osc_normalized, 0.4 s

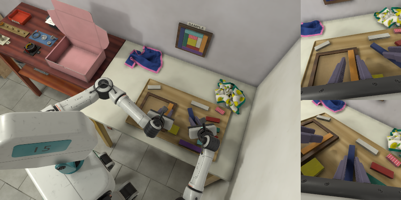R 648 -141 34, 41 60 -69, 83 -56 0, 24. L 571 -14 60, 69 27 -67, 37 -93 0, 36. Base. Camera 162 -316 1131, 32 34 -89, 74 -68 0

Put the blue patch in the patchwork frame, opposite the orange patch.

[-0.029, 0.053, 0.161, 0.002, 0.002, -0.028, 0.72, 0.002, 0.243, 0.158, 0.002, -0.009, -0.382, 0.44, 0.000, 0.000, 0.000]
